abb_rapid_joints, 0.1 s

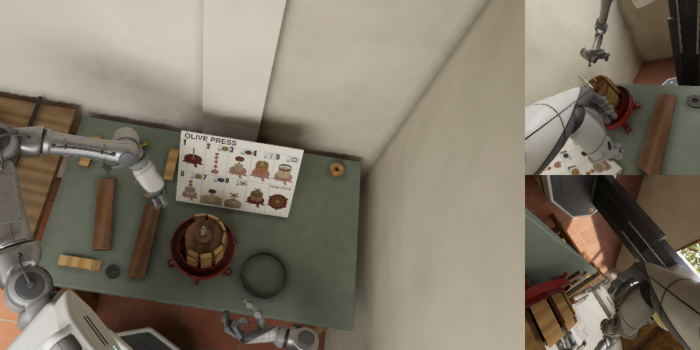R joints 9 64 -39 104 -37 72 -38, 406 -185 192, 30 95 9, -87 31 -39, 48, tips 13 19 134, 26 83 136, 7 83 136, -11 43 71. L joints 79 76 -86 114 128 -52 -64, 533 245 206, -1 0 -100, 17 98 -1, 48, tips 13 -19 134, 25 -83 135, 7 -83 135, -11 -43 71. Torso joints 761. Base. Camera 110 -270 1769, 41 16 -90, 56 -82 11
T_ROB_R: MoveAbsJ [9.5,64.0,-38.6,103.8,-37.1,71.8,-38.3], vmax, fine, tool0;
T_ROB_R: g_MoveTo 48.1;
T_ROB_R: Set_thumb [13.4,18.7,133.7];
T_ROB_R: Set_index [25.6,82.7,135.5];
T_ROB_R: Set_middle [7.2,83.1,135.6];
T_ROB_R: Set_ring [-10.6,43.3,71.1];
T_ROB_L: MoveAbsJ [79.2,76.0,-86.1,113.5,127.6,-51.6,-63.7], vmax, fine, tool0;
T_ROB_L: g_MoveTo 47.5;
T_ROB_L: Set_thumb [13.4,-19.0,134.2];
T_ROB_L: Set_index [25.4,-82.6,135.3];
T_ROB_L: Set_middle [6.9,-82.9,135.4];
T_ROB_L: Set_ring [-10.6,-43.4,71.2];
Set_torso [760.5];
Set_base [0.0,0.0,0.0];

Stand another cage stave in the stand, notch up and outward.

T_ROB_R: MoveAbsJ [9.5,63.9,-38.6,103.7,-37.2,71.8,-38.4], vmax, fine, tool0;
T_ROB_R: g_MoveTo 48.0;
T_ROB_R: Set_thumb [12.9,18.9,133.7];
T_ROB_R: Set_index [25.7,82.5,135.5];
T_ROB_R: Set_ring [-10.6,43.0,71.1];
T_ROB_L: MoveAbsJ [77.5,76.2,-88.8,107.8,127.2,-46.8,-62.8], vmax, fine, tool0;
T_ROB_L: Set_thumb [13.2,-18.9,134.2];
T_ROB_L: Set_index [25.4,-82.8,135.3];
T_ROB_L: Set_ring [-10.6,-43.7,70.4];
